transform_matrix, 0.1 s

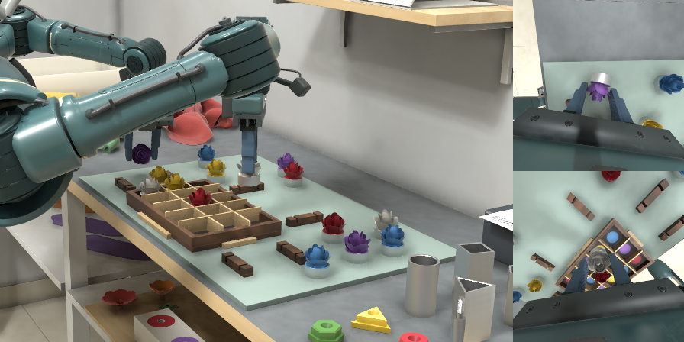R 493 -56 120, 1 0 -100, -57 -82 -1, 39. L 439 274 59, 7 30 -95, 97 -23 0, 39. Base. Camera -196 -1237 514, 49 82 -29, 86 -51 2
right matrix: 0.823 -0.568 0.011 0.493 -0.568 -0.823 0.002 -0.056 0.008 -0.008 -1.000 0.120; gripper: 0.039
left matrix: 0.223 0.972 0.074 0.439 0.925 -0.235 0.298 0.274 0.307 0.002 -0.952 0.059; gripper: 0.039
base: 0.000 0.000 0.000

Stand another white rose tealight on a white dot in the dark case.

right matrix: 0.742 -0.671 0.002 0.451 -0.671 -0.742 0.001 -0.050 0.001 -0.003 -1.000 0.117; gripper: 0.036
left matrix: 0.233 0.972 0.032 0.439 0.962 -0.235 0.136 0.275 0.140 -0.001 -0.990 0.065; gripper: 0.036
